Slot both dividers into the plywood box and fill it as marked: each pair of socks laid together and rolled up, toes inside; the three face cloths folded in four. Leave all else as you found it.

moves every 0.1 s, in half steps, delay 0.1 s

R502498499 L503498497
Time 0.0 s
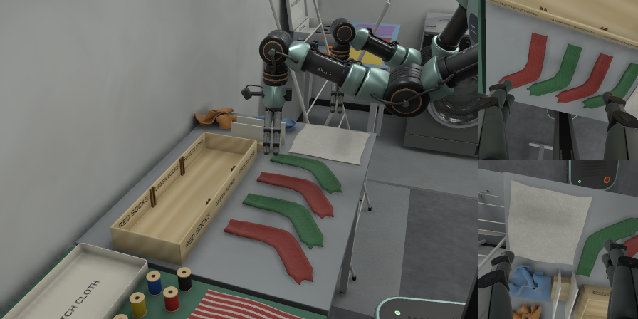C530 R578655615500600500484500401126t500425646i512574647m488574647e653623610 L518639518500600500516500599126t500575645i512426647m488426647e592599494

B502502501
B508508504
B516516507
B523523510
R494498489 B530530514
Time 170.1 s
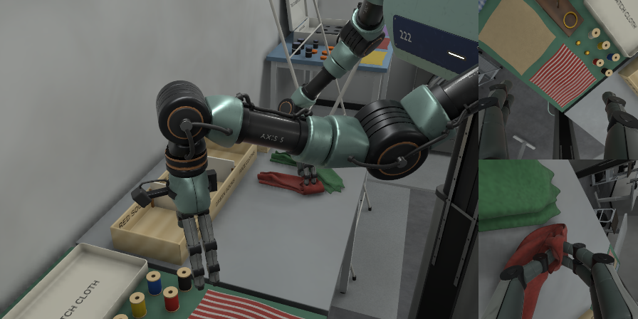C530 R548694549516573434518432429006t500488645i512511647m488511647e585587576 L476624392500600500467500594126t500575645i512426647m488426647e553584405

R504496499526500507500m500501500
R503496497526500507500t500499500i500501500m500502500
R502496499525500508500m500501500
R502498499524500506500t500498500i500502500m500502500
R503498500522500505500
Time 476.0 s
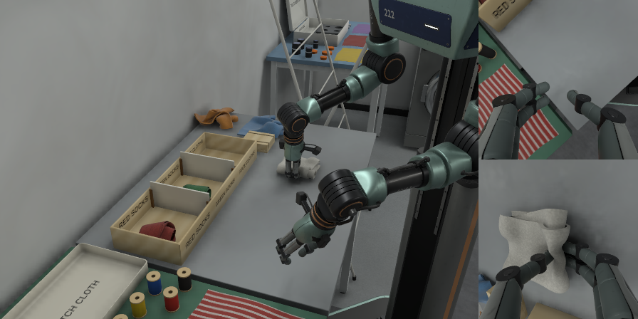C530 R541696568512594532466534412007t500488644i512512645m488512645e602611576 L526675446471590533591515539025t500522646i512479647m488479647e616615455

R500500497m500491497
Rt500512495
hold
Ri500491497
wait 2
R501492502m500491497
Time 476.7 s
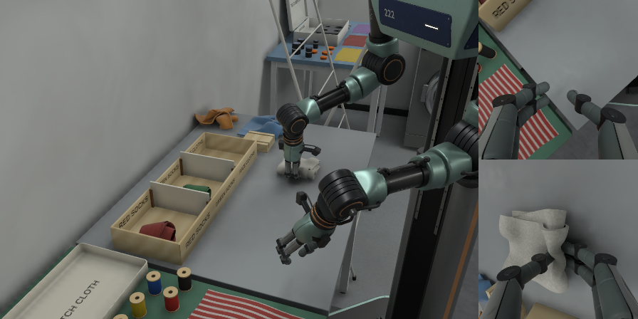C530 R541696568513594532466535412007t500488644i512511645m488512645e602612576 L526675446471590533591515539025t500522646i512479647m488479647e616615455

R504484505t500513495
R505472509
R504458515
R506450516t500513494i500490496m500490496
R506450516
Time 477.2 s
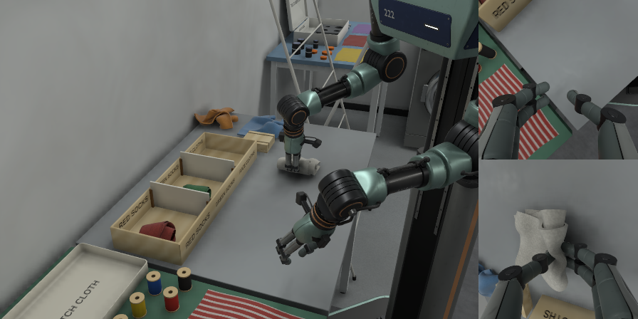C530 R541688570512594532466534412006t500489644i512511645m488512645e604610580 L526675446471590533591515539025t500522646i512479647m488479647e616615455

R503452516500500500500
R503454513498500501500
R503456516497500503500
R503454516496500501500
R501454517496502501500
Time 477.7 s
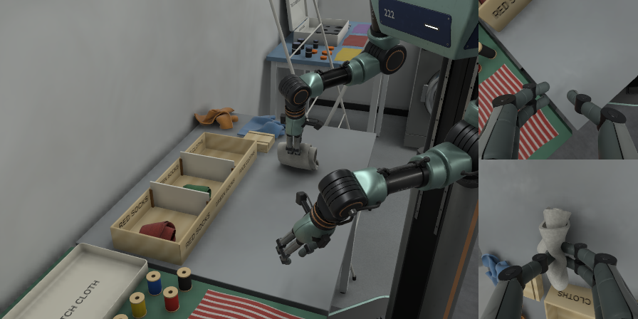C530 R541676574511595530466532412006t500489644i512511645m488512645e606607588 L526676446471590533591515539025t500522646i512479647m488479647e616615455

R500454516494500502500
R499456514496500501500
R496458511496500501500
R493460511
R489460509497500500500
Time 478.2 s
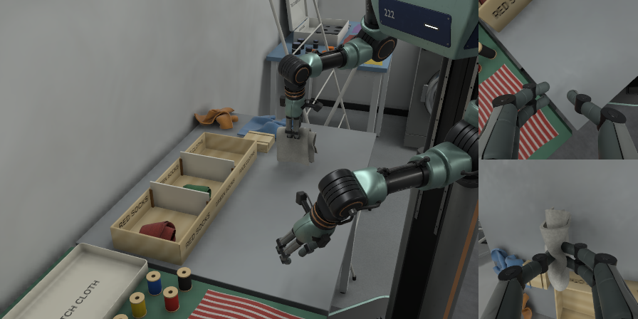C530 R540664578510596526465528410006t500489644i512511645m488512645e601601605 L526675446471590533591515539025t500522646i512479647m488479647e616615455

R481458511496500501500
R473458512
R470456514
R470458514498500501500
R470462514
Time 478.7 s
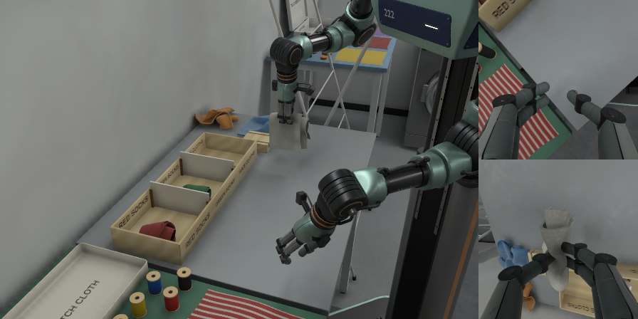C530 R533652581509597524465526410006t500489644i512511645m488512645e586591621 L526675446471590533591515539025t500522646i512479647m488479647e616615455

R473466512497500500500
R479474509
R487482506
R494490502
hold
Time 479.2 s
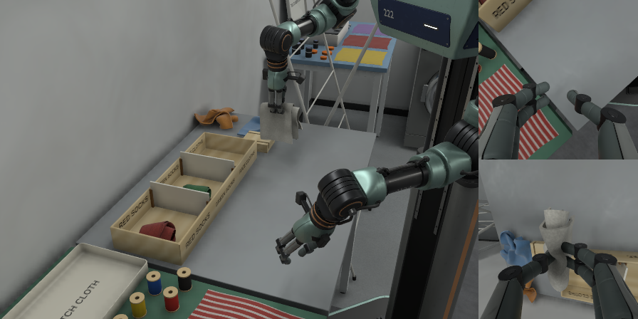C530 R527647583509597523465525409006t500489644i512511645m488512645e576583628 L525676446471590533591515539025t500522646i512479647m488479647e616615455

hold
hold
hold
hold
hold
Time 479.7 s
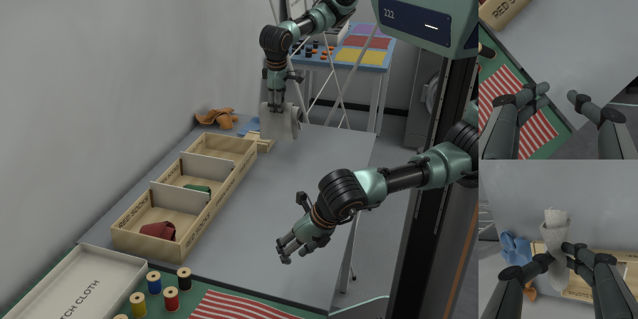C530 R527647583509597523465525409006t500489644i512511645m488512645e575582629 L526675446471590533591515539025t500522646i512479647m488479647e616615455

hold
hold
R493496504
R479496509
R462496516
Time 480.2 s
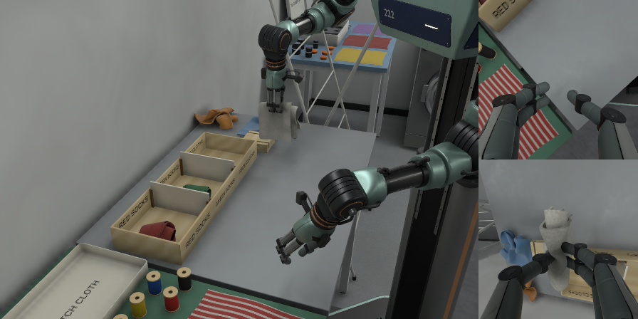C530 R525646585509597523465525409006t500489644i512511645m488512645e573581629 L526675446471590533591515539025t500522646i512479647m488479647e616615455

R448496522
R436494527
R431494529
R433494529500500503500
R441494526
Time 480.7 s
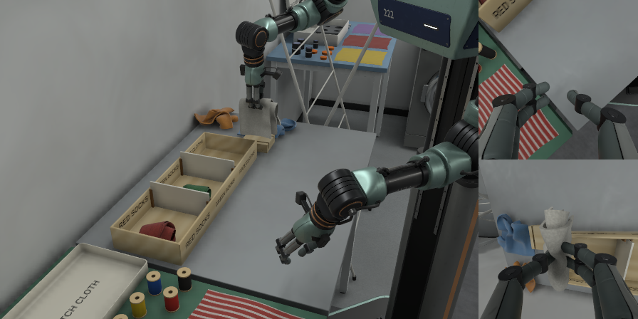C530 R507646592509597522465524409006t500489644i512511645m488512645e564580628 L525676446471590533591515539025t500522646i512479647m488479647e616615455

R442498524501500502500
R445502522
R445506522503500500500
R444508523
R447512521504500499500
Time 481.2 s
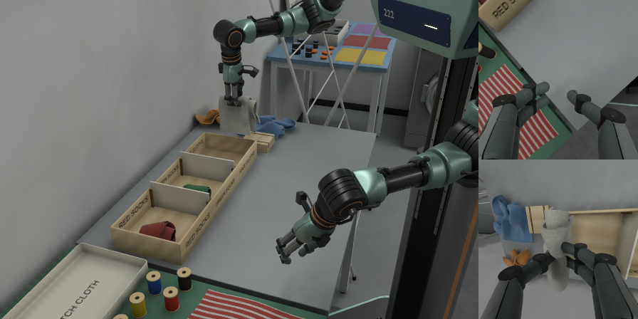C530 R493647598509597523465525410006t500489644i512511645m488512645e559585622 L526675446471590533591515539025t500522646i512479647m488479647e616615455

R453514518506500501500
R465516514506500501500
R476516509507500499500
R485518504507500499500
R491522502509500498500
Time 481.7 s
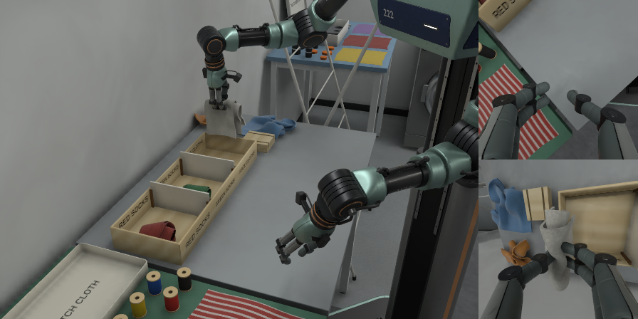C530 R481652602511595528465530411006t500489644i512511645m488512645e551594609 L526675446471590533591515539025t500522646i512479647m488479647e617615455

R494528499510500497500
R495532497513500497500
R496534495513498497500
R498534494513498497500
R498530494510500497500
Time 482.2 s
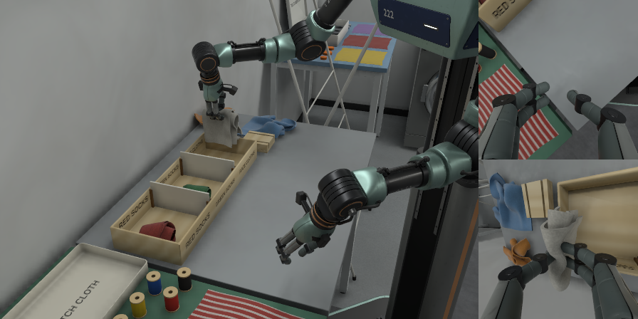C530 R480661602514592537467540414006t500489644i512511645m488512645e549599600 L526676446471590533591515539025t500522646i512479647m488479647e617615455

R498528491507500499500
R498524488504500499500
R497522484
R495518478
R491518474
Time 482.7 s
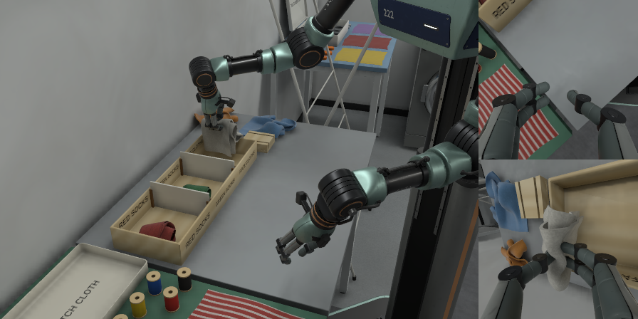C530 R478669599516590541468544416006t500489644i512511645m488512645e546603589 L526675446471590533591515539025t500522646i512479647m488479647e617615455

R491518471
R491518471
R491520471497500503500
R491522471494500505500
R493526470489500506500
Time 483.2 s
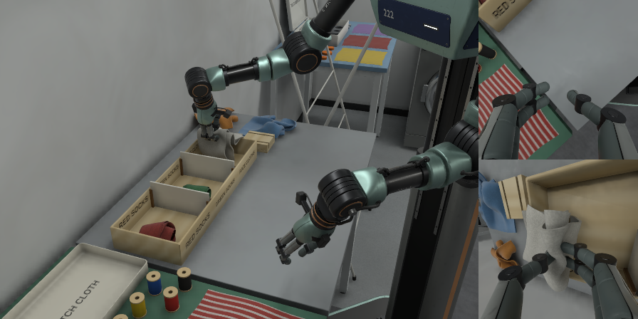C530 R475675591515591539467542415006t500489644i512511645m488512645e543603581 L525676446471590533591515539025t500522646i512479647m488479647e617615455

R491526471487500506500
R491526474484500506500
R494524477482500507500
R496520483484500508500
R499518486485500507500
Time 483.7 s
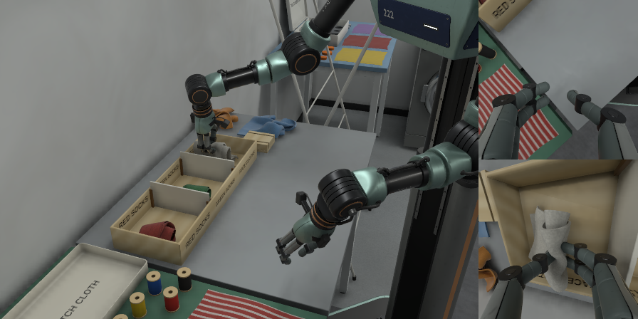C530 R472682584510596527465529411006t500489644i512511645m488512645e542603580 L526676446471590533591515539025t500522646i512479647m488479647e617615455

R499518486482500507500
R497518487482500507500
R497516490482498507500
R498514491484498506500
R501510494488500505500
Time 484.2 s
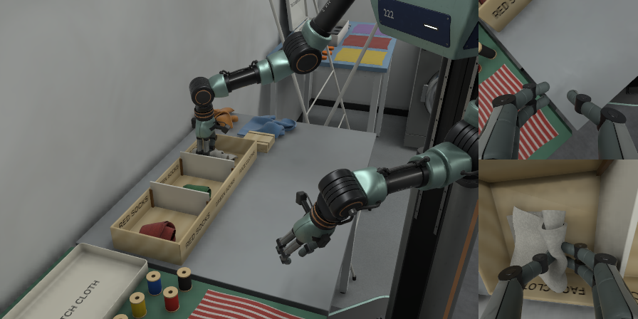C530 R471688580504599510464511407005t500489644i512511645m488512646e543603583 L526676446471590533591515539025t500522646i512479647m488479647e617615455

R502504496493500504500i500490496
hold
R502498499498500501500
hold
hold
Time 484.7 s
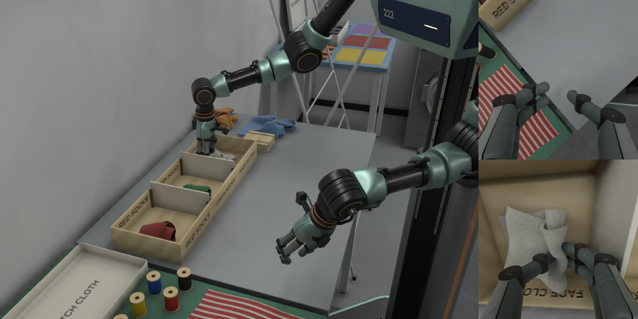C530 R471689580503600507464507407005t500489644i512511646m488512646e544603584 L526675446471590533591515539025t500522646i512479647m488479647e617615455

R502496499494500502500
R503498500487500506500
R504498502481500508500m500490496
R504498502476500509500t500511495i500491496
R503498500474500509500t500507497i500493497m500493497
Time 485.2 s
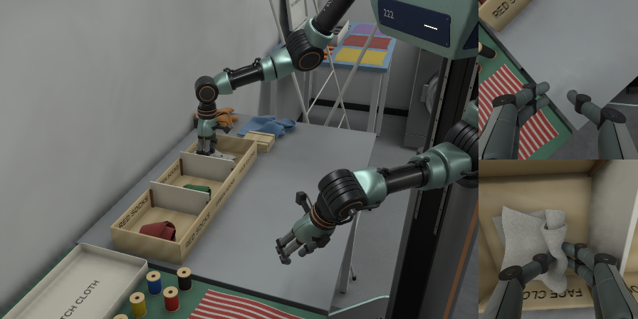C530 R471689580497600494464493407005t500490644i512512646m488513646e547603589 L526675446471590533591515539025t500522646i512479647m488479647e617615455

R503500500474500509500t500498500i500501499m500500499
R502498499478500511500t500493502i500505501m500504501
R502496499481500508500t500491502i500506501m500505501
R502494499482500507500t500490502i500508501m500507501
R503496497482500507500i500505500m500505500
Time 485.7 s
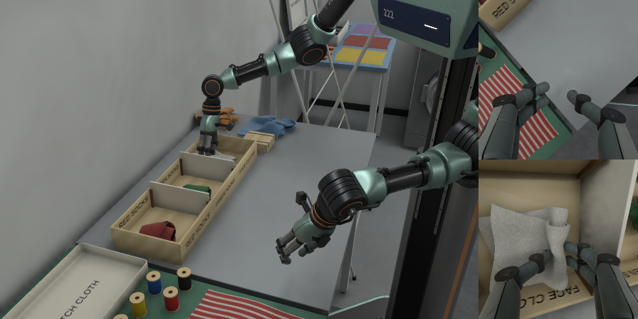C530 R470689579490596473466472410020t500481646i512518647m488518647e549601596 L526675446471590533591515539025t500522646i512479647m488479647e617615455

R503494497485500507500t500495500i500505500m500505500
R502492499487500506500
R502492499490500503500t500497500i500504500m500503500
R502490499494500502500m500503500
R503484497t500498500
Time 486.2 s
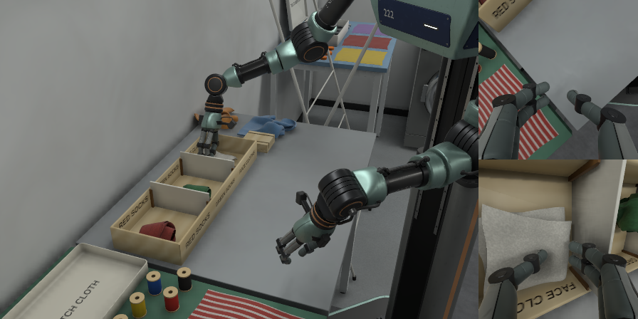C530 R470688578486592463467461414032t500475646i512524647m488524647e551600599 L526675446471590533591515539025t500522646i512479647m488479647e616615455

R503478497t500498500i500502500m500502500
R503470500502500499500
R504464502503500497500
R504460502504500499500
R504462502504500499500
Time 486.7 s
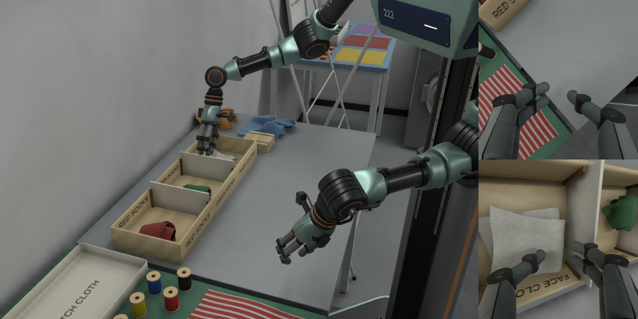C530 R470680579487593465467463413036t500473646i512526647m488526647e553599604 L526675446471590533591515539025t500522646i512479647m488479647e616615455

R506460508507504496500
R508460516513506494500t500501500i500499500
R513460525518508493500
R516460531519510492500
R513468528516508492500
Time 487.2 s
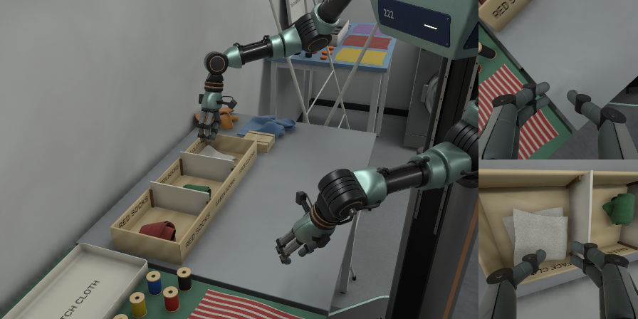C530 R473670585490597479460476412035t500474646i512525647m488526647e555595611 L526675446471590533591515539025t500522646i512479647m488479647e616615455

R510476518513506494500
R506486511
hold
hold
hold
R506498508502500499500
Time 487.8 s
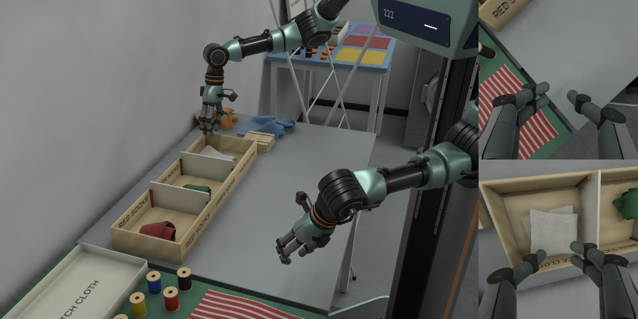C530 R474667588492598485457483412034t500474646i512525647m488526647e555593613 L525675446471590533591515539025t500522646i512479647m488479647e616615455

R511498519502502499500
R518502537503502497500
R523504553506504498500
R529504567506506498500
R534506576507506496500t500499500i500501500
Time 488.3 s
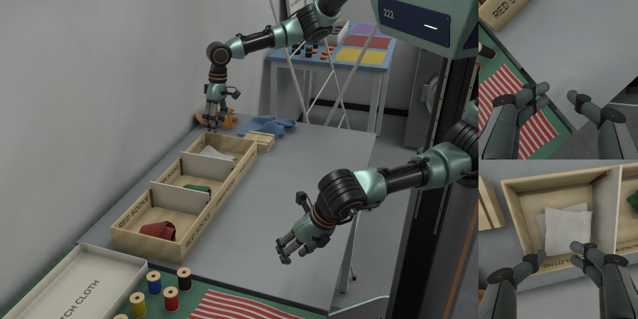C530 R477668597494599488454486412034t500474646i512525647m488526647e557590617 L526675446471590533591515539025t500522646i512479647m488479647e616615455

R535508580507506496500
R535510580507506496500
R534510576507506496500
R533512568506504498500
R533516568506506498500
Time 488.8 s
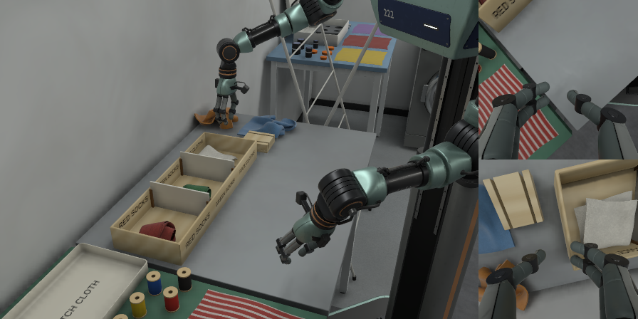C530 R487672621497600495449494414036t500473646i512526647m488526647e561579628 L526675446471590533591515539025t500522646i512479647m488479647e616615455

R535524567505506496500
R535532564505506496500
R538538565505508496500
R536542559504508499500
R535544554504506499500
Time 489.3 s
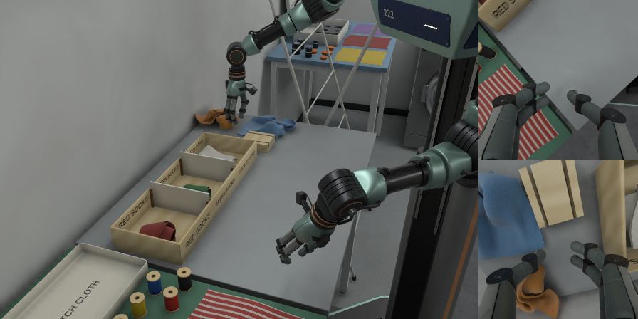C530 R495680637500600499443499418036t500473646i512526647m488526647e562578629 L526675446471590533591515539025t500522646i512479647m488479647e616615455

R525538539504504499500
R519536526504504499500
R510532510
R504526502502500499500
R502524499
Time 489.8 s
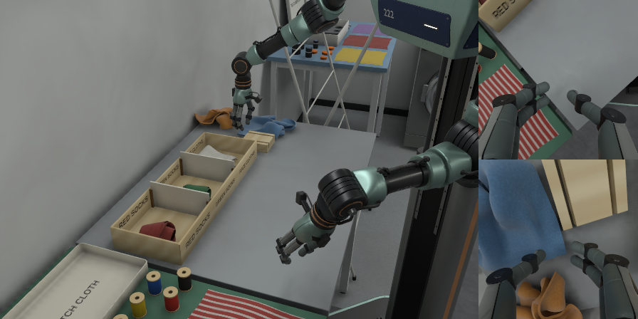C530 R500691645501600501441501419036t500473646i512526647m488526647e561585623 L526675446471590533591515539025t500522646i512479647m488479647e616615455

R502524499
R503522500503500500500
R503518500
R502512499
R503508497
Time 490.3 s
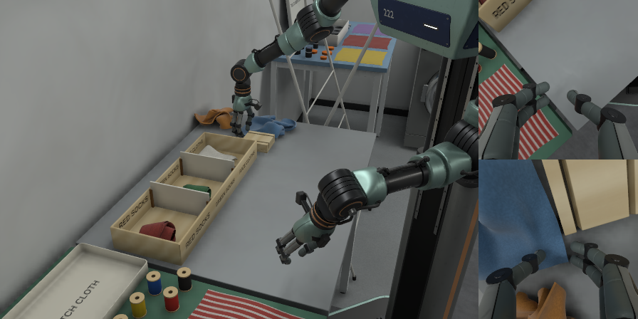C530 R500697645501600502441502419036t500473646i512526647m488526647e556591616 L526675446471590533591515539025t500522646i512479647m488479647e616615455

hold
R504500499t500501500m500499500
R504500502500500500500t500505499i500497499m500496499
Rt500504500i500496500m500496500
R507500502502500499500t500504500i500495500m500496500
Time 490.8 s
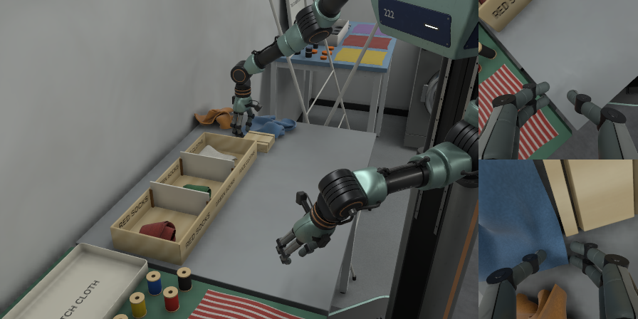C530 R500698646502600503441503419031t500476645i512524646m488523647e556591616 L526675446471590533591515539025t500522646i512479647m488479647e616615455

R507500502t500502500i500499500m500498500
R508500504t500507498i500495499m500494498
R508498504t500512496i500492497m500490497
R507498505t500512496i500491497m500490497
R507498505502500499500t500509497i500492498m500493498
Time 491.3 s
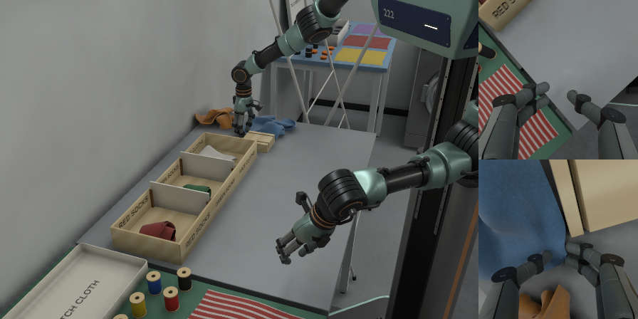C530 R501698647502600503441504419014t500485643i512517645m488515645e556591616 L525676446471590533591515539025t500522646i512479647m488479647e616615455

R507498505t500505499i500494499m500495499
R507496505t500504500m500496500
R505496503t500503500i500496500m500496500
R505498503t500504500m500496500
Rt500504499i500496500m500496499
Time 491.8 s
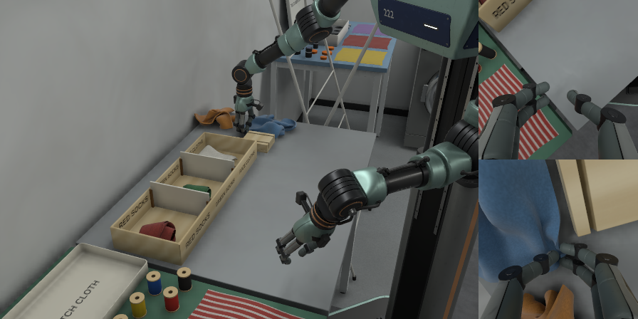C530 R502698648503600504441505419000t500493641i512510644m488508644e556591616 L526675446471590533591515539025t500522646i512479647m488479647e616615455

Rt500504499i500496499m500496499
Rt500504499i500495499m500495499
Rt500504499
R504496499t500504499i500496499
Rt500505499i500496499m500495499
Ri500495499
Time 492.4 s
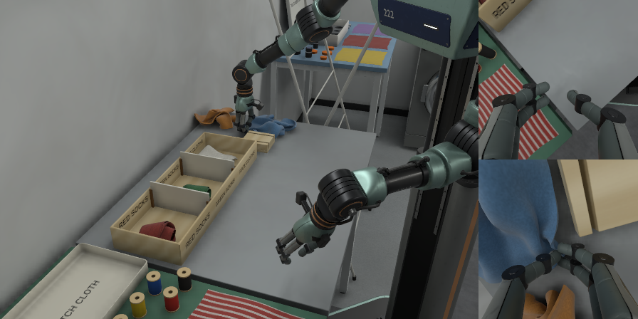C530 R503698649503600504441505419000t500496642i512507644m488505644e556590616 L526676446471590533591515539025t500522646i512479647m488479647e616615455

R502498499t500504499m500496499
R502496499t500505498i500495499m500496499
R503490500503500500500m500495499
R504482502505500503500t500505498m500495498
R504472502505500506500i500496499m500494498
R505464503506500508500t500505498
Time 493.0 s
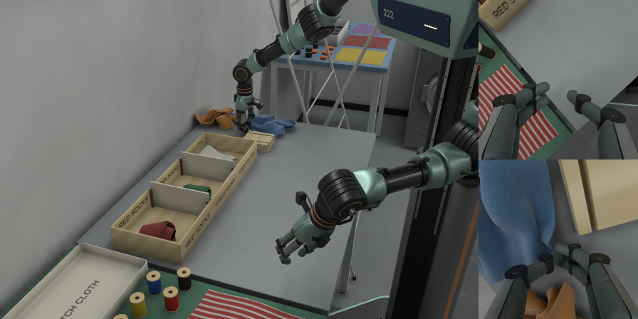C530 R503696649502600506441506420000t500498642i512503644m488503645e561588621 L525676446471590533591515539025t500522646i512479647m488479647e616615455

R505460503509500508500
R507460502510500510500t500506498i500495498m500494497
R508460501512500508500
R513460500512500508500m500493497
R516460500513500510500t500506497
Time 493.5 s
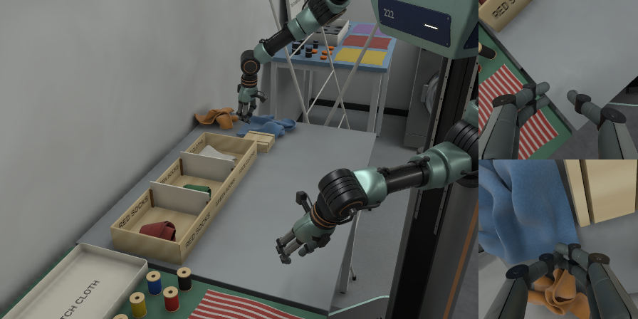C530 R504685650494598516440510420000t500499642i512503645m488503645e569576632 L526675446471590533591515539025t500522646i512479647m488479647e616615455

R519462497516498510500
R515472496i500494498
hold
R503498500500502500500t500503499i500497499m500495498
Rt500497502i500502501m500500501
